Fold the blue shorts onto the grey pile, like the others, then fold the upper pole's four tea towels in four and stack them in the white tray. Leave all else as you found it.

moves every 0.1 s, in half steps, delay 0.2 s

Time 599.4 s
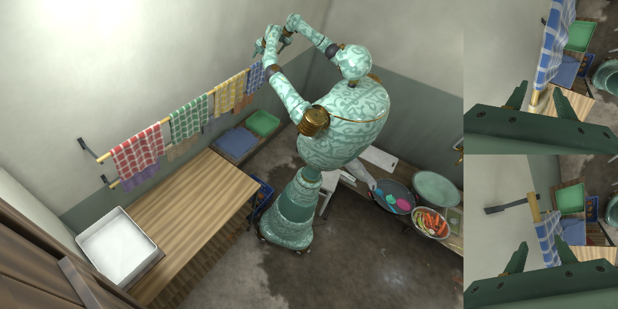C549 R578692648469591527568541440053e655671606 L542691608469591528568541439051e558662523

hold
hold
hold
L499500498
R500500500 L499500498
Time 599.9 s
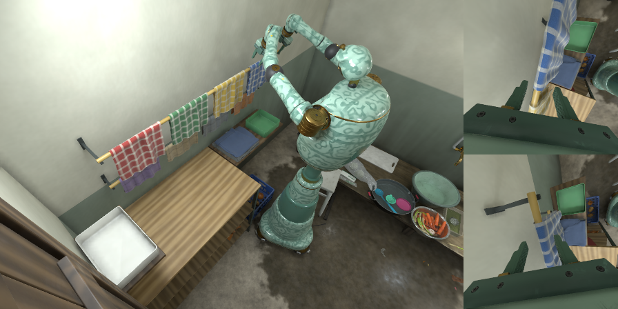C549 R578692649469591528568542440053e655671606 L542691608468591528568542440051e558662523

hold
hold
R496508501500500500503 L498508501500500500504
R493520504500500500508 L495520504500500500510
R489532506 L491532508
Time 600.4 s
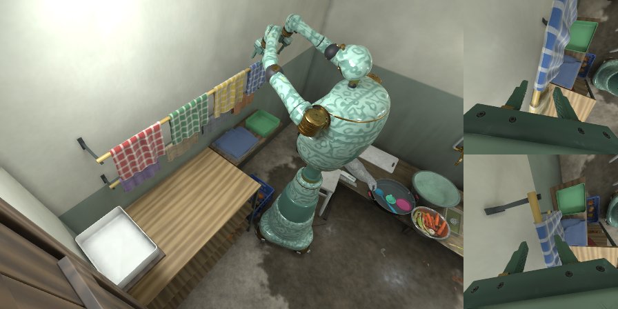C549 R577693649469591528568542440055e655672606 L542692608468591528568542440051e558663523

R488536510 L488538510
R486540511 L487540513
R486540511 L487538513
R489530509 L492532509
R494520505 L494520505
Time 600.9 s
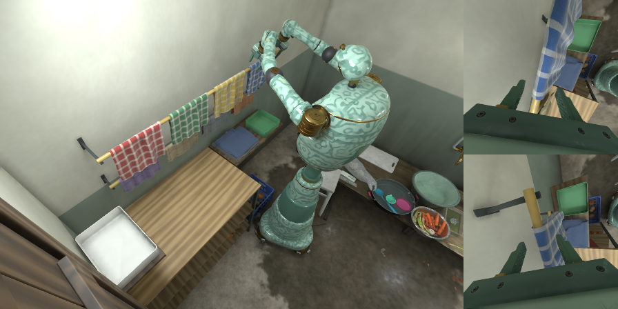C549 R574703652469591528568542440061e652676605 L538702611469591528568542440061e559668525

L496510501
R499502498
hold
hold
hold
R502498499
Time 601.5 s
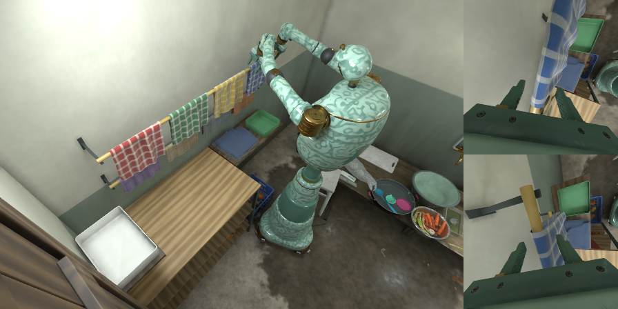C549 R573706653469591528568542440061e651678604 L537705612468591528568542440061e560669526

L502498499
L503496497
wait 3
R502498499500500500497 L500500500500500500497
hold
R500498500498500501497 L502498499500500500497
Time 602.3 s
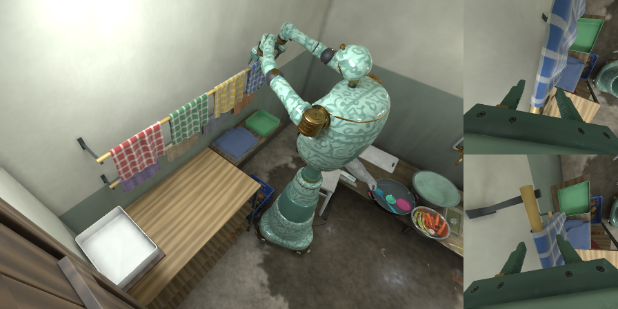C549 R573706653469591528568542440059e651678604 L538704612468591528568542440061e560669526

hold
R500498497500500500497 L502498499500500500497
hold
R502500499500500500497 L502500499500500500497
hold
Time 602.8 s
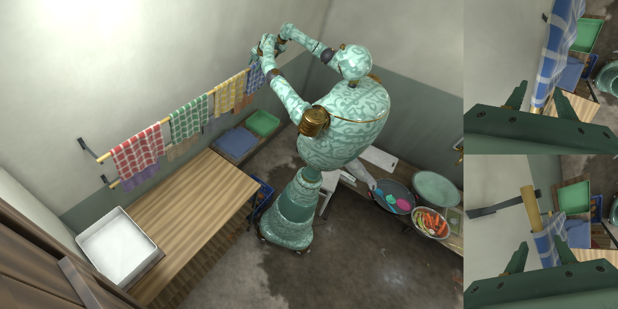C549 R573705653468591528567542439052e651677604 L538704612468591528568542440052e560669526

R502500499500500500497 L500500497500500500497
hold
R499498498500500500497 L500498500500500500497
L500498500
R502498499500500500497 L502498499500500500497
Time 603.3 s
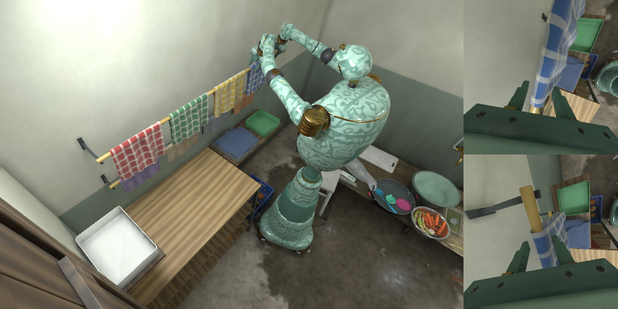C549 R573706653468591528567542439043e651678604 L538705612469591528568542440043e560669526

hold
R502500499500500500497 L502500499500500500497
hold
R500498497500500500497 L502498499500500500497
hold
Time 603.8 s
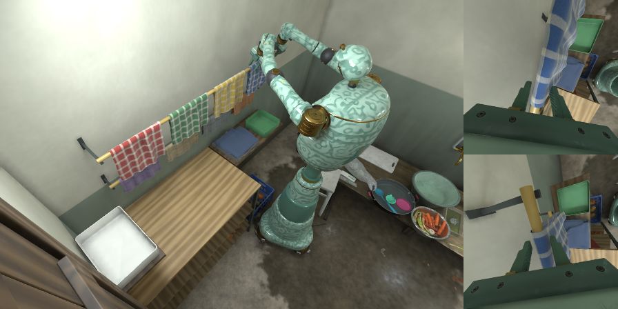C549 R573706653468591528568542439037e651678604 L538705612469591528568542439037e560669526

R502498499501500502497 L500498497500500500497
hold
R500500500500500500497 L500500500500500500497
hold
R499498498500498500497 L502498499501500502497
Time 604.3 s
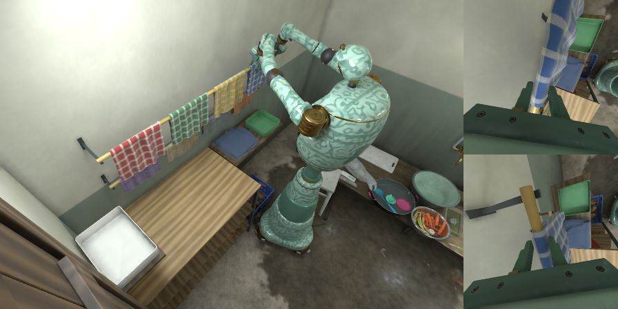C549 R573706653468590528567543440028e651678604 L538704612469591528568542439028e560669526

hold
R502498499500500500497 L500500497500500500497
hold
R500498500500500500497 L502500499499500498497
hold
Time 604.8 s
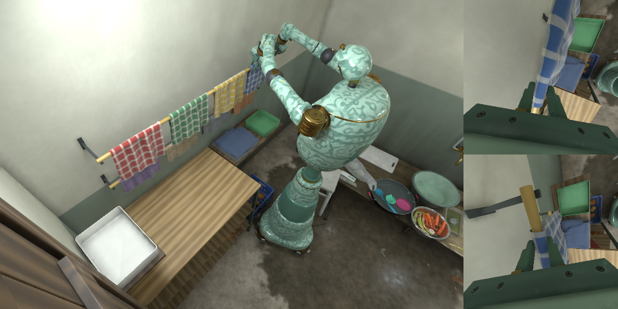C549 R573706653468591527568542440024e651678604 L538704612468590528568543440024e560669526

hold
L502500499500500500497
hold
hold
hold
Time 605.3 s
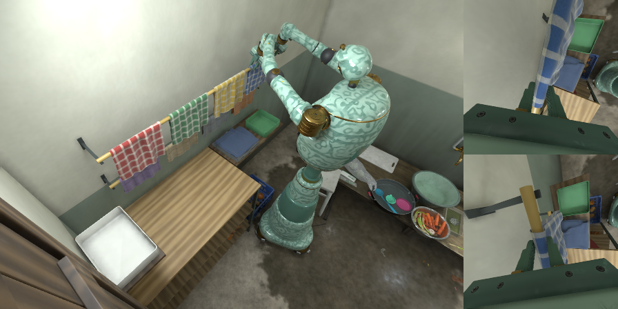C549 R573706653468591527568542440024e651678604 L538704612468591528568542440024e560669526

hold
hold
hold
hold
hold
hold
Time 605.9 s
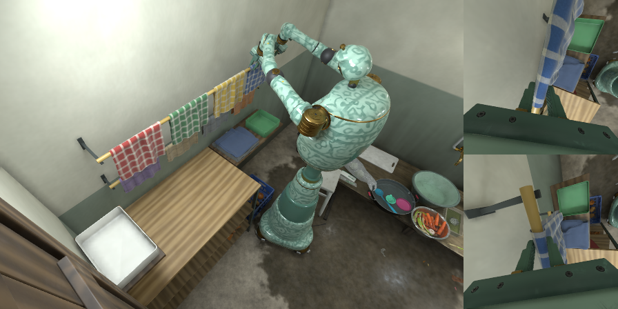C549 R573706653468591527568542440024e651678604 L538704612468591528568542440024e560669526

hold
hold
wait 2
R500494497 L503498497
R500492497 L505496496
R502490499 L503494495
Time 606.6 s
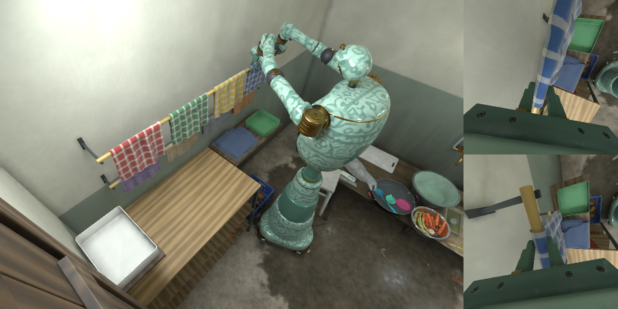C549 R573706653468591527568542440024e651678604 L538704612468591528568542440024e560669526

R503490497501502502497 L503492495500502500497
R502488496 L506492495
R500488497501500502497 L506492495500500500497
R500488497 L506492495
R502488496 L506492495
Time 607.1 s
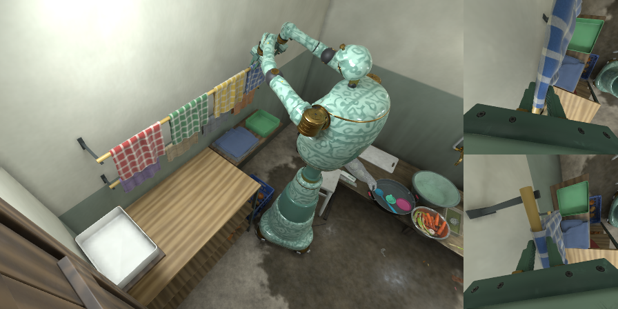C549 R574705652469591527568542439023e651677605 L538703612468590528568543440022e559669525

R500490497501500502497 L505494496499500498497
R502494499501500502497 L503496497499500498497
R502496499500500500497 L503498497
R500496500500500500497 L502498499500500500497
R500496500 L500498497
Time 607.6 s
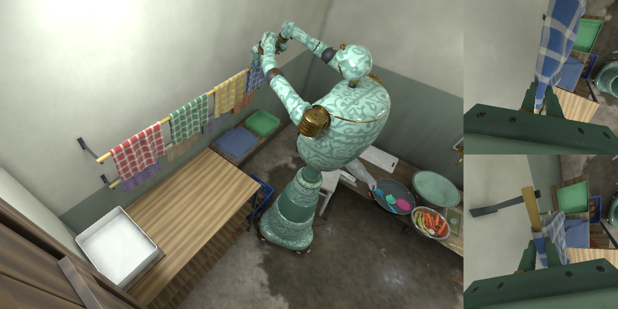C549 R574703652468591528568542440017e652677605 L539701611468590528568543440018e559668525

R502496499500500500497 L502498496499500498497
L502496499
R502496499500500500497 L502496499500500500497
L503496497
R502496496 L502496496500500500497
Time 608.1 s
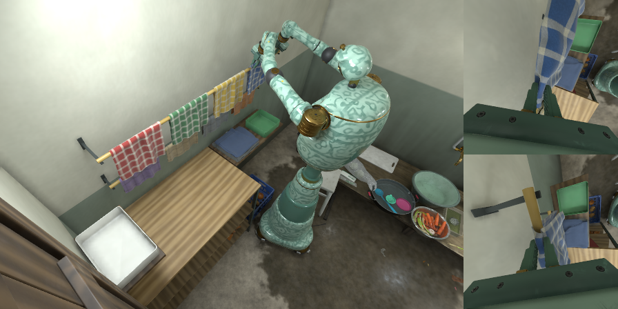C549 R574702652468591527568542440013e652676605 L539701611468591528568542440012e559668525

R502496496
R503496497 L502496499500500500497
R502494499 L502494499
R502494499 L503496497
R503494497 L505496496
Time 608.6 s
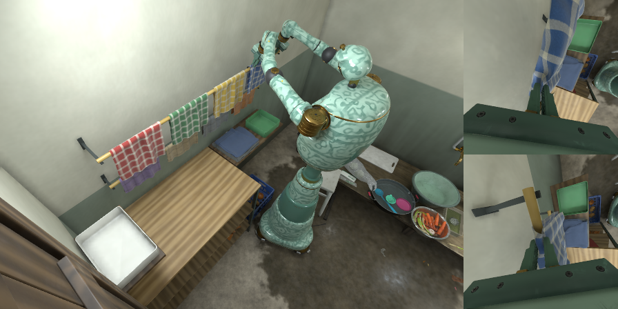C549 R574701651468591527568542440013e652676605 L539700611468591528568543440004e559667525

R505492496 L505494496
R505490496 L505492496
R503490497500500500497 L505492496
hold
R500498497
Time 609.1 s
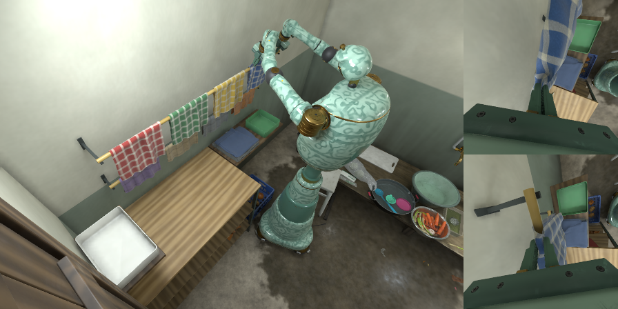C549 R575699651468591528568542440013e653675605 L540698610468591528568542440003e558666525

hold
hold
hold
hold
hold
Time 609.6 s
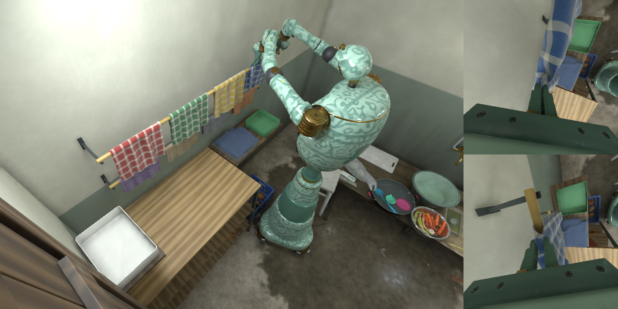C549 R575699651468591527568542440013e653675605 L540698610468591528568542440003e558666525

hold
R502496496
hold
hold
hold
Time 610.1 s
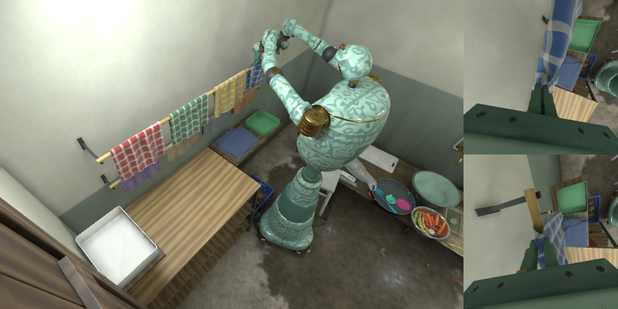C549 R575699650468591527568542440013e653675605 L540698610468591528568542440003e558666525

hold
hold
hold
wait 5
R502500499501500502493
R502500499501500502493
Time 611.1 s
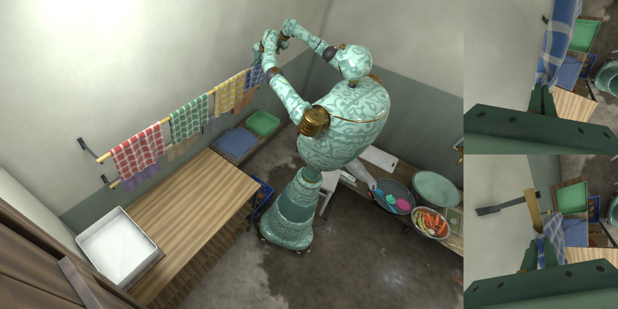C549 R575699650468591527568542440013e653675605 L540698610468591528568542440003e558666525

R502498499500500500494
R502498499500500500494
R500498497500500500495
hold
hold
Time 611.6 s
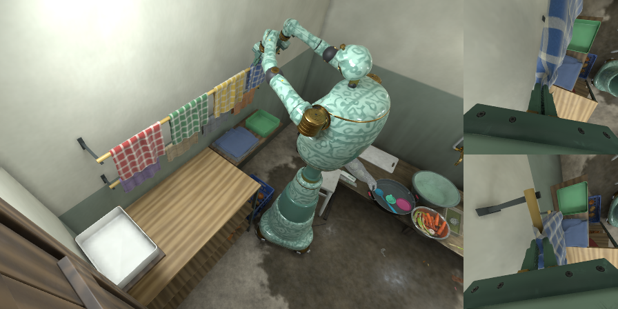C549 R575699650468591528568543440011e653675606 L540698610468591528568542440003e558666525

hold
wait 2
R503484497501500502500 L503484495501500502500
R508468494504500502500 L506466492503502503500
R512450490505500503500 L508450488507502505500
R516440487505500506500 L511440486508500506500
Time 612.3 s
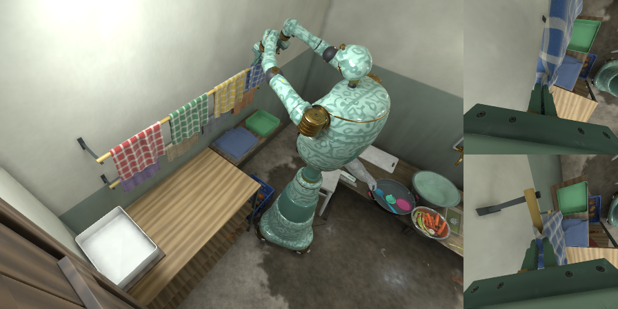C549 R576697650467590528567543440011e654674606 L540696610468590528567543440003e558665524

R517436486506500508500 L515434483506500508500
R517436486506500508500 L516436485506500508500e496462488
R518436488506500508500 L517436486506500508500e497460484
R517434483506500508500 L517434483506500508500
R519436482509500508500 L516434482506500508500
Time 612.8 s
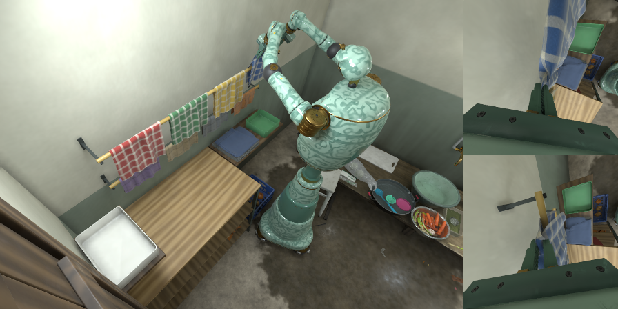C549 R580681647462586534564551443011e660668608 L544680606462586535564552443003e555656520

R519434482509500508500 L518434480508500506500
R522438482506500508500 L522440479506500508500
R524442478506500508500 L521442478508500509500
R527446476508500509500 L524446475509500511500
R528450472509500511500 L526448471509500511500
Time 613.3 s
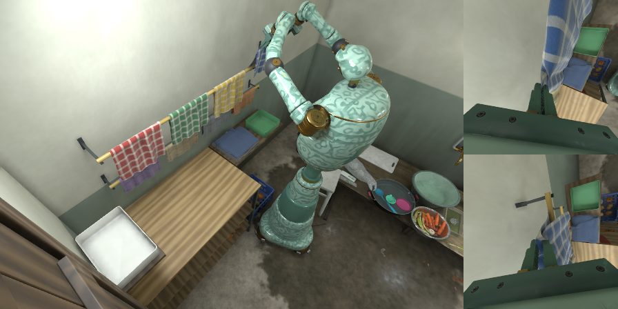C549 R585664642455580540560560447011e666662608 L549663601456580540560560446003e555647515

R531452465510500512500 L531452465509500511500
R531456462509500511500 L530456460510500510500
R528466467506500508500 L526466466508500509500
R519478476504500505500 L517478476505498506500
R510490490 L508490488
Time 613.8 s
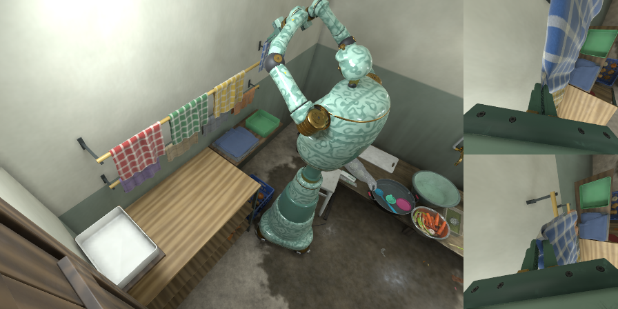C549 R593651634448571547553570452009e676659610 L556650593448571547553570453003e552639509

hold
R498500501500500500500 L498500501
hold
hold
hold
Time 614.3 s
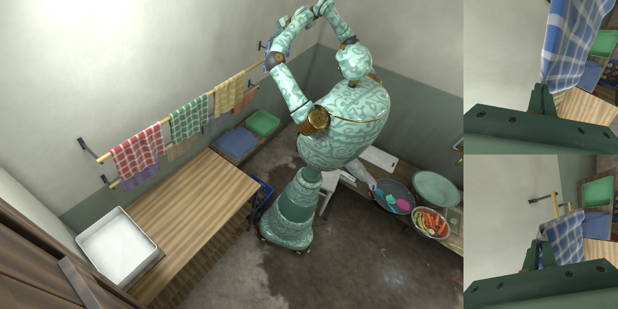C549 R594649632447570548552572453008e677659610 L558648591446569548552572454003e553638508

hold
hold
hold
hold
B499505504
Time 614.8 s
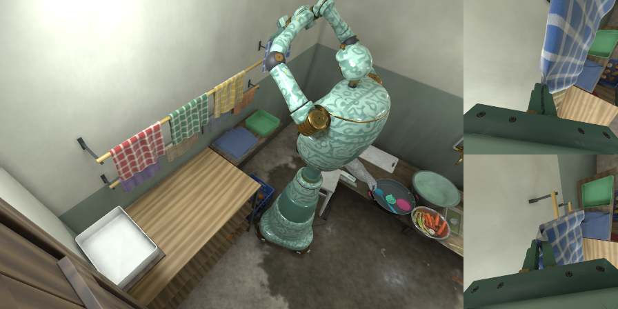C549 R594649632447570548552572453008e677659610 L558648590446569548552572454003e553638508

B498513510
B496520516
R490496488502500499500 B495527522
B493534528
B492540532
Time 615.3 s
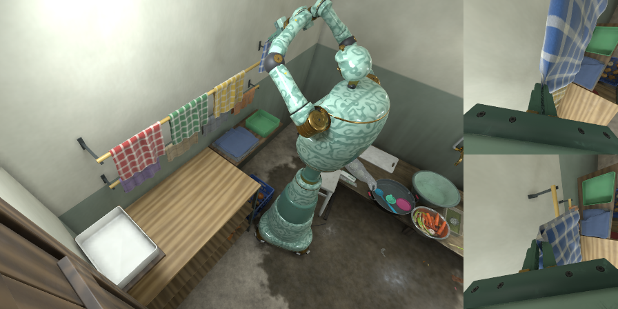C549 R586649626445570546553572455008e666659605 L551648583445570546554572456003e547638497

R499498496 B491544535
B490547538
B490548539
B490549540
B490548539
